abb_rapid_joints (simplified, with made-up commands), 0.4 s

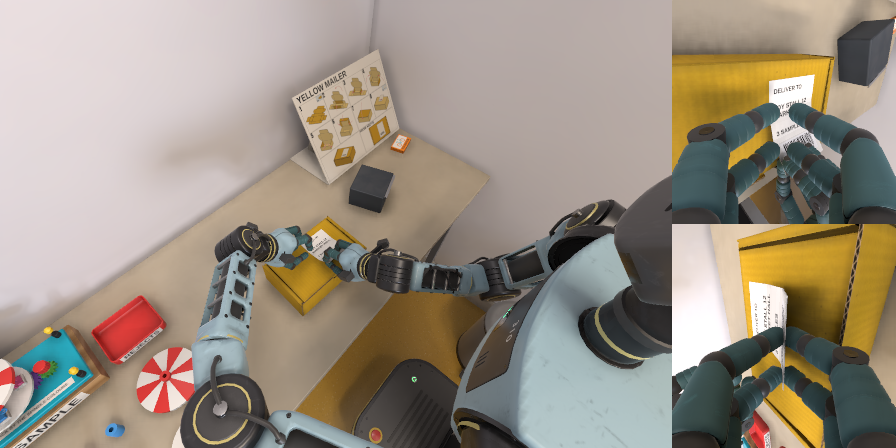R joints 13 4 -48 115 -26 -89 -134, 485 -23 884, 76 -5 -65, -65 2 -76, 0, tips 19 -6 131, 19 6 132, -19 4 130, -19 -7 130. L joints 86 30 -101 72 -51 53 -65, 555 20 906, -2 -67 -74, -1 -74 67, 6, tips 19 11 131, 19 -11 131, -19 -11 131, -19 11 131. Torso joints 674. Base. Camera 214 301 1595, 38 -46 -80, -75 -67 3
T_ROB_R: MoveAbsJ [12.6,4.0,-48.2,115.4,-26.5,-88.6,-133.9], v10, fine, tool0;
T_ROB_R: g_MoveTo 0.0;
T_ROB_R: Set_thumb [18.8,-5.8,131.0];
T_ROB_R: Set_index [18.6,5.6,131.7];
T_ROB_R: Set_middle [-18.6,4.2,130.4];
T_ROB_R: Set_ring [-18.6,-7.5,130.4];
T_ROB_L: MoveAbsJ [85.9,29.6,-100.6,72.4,-50.9,52.9,-65.4], v10, fine, tool0;
T_ROB_L: g_MoveTo 6.2;
T_ROB_L: Set_thumb [18.8,11.2,131.0];
T_ROB_L: Set_index [18.6,-11.1,131.0];
T_ROB_L: Set_middle [-18.6,-11.0,131.0];
T_ROB_L: Set_ring [-18.6,10.8,130.8];
Set_torso [674.2];
Set_base [0.0,0.0,0.0];

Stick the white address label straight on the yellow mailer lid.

T_ROB_R: MoveAbsJ [13.7,2.2,-46.0,114.0,-22.5,-91.5,-136.1], v30, fine, tool0;
T_ROB_R: Set_thumb [18.8,3.8,126.9];
T_ROB_R: Set_index [18.6,-9.7,124.4];
T_ROB_R: Set_middle [-18.6,-8.3,123.2];
T_ROB_R: Set_ring [-18.6,5.6,124.0];
T_ROB_L: MoveAbsJ [83.6,18.9,-100.2,65.2,-51.9,51.4,-64.1], v200, fine, tool0;
T_ROB_L: g_MoveTo 7.0;
T_ROB_L: Set_thumb [18.8,11.5,131.1];
T_ROB_L: Set_index [18.6,-11.3,131.5];
T_ROB_L: Set_middle [-18.6,-11.1,130.8];
T_ROB_L: Set_ring [-18.6,11.1,131.0];
Set_base [0.1,0.0,0.0];
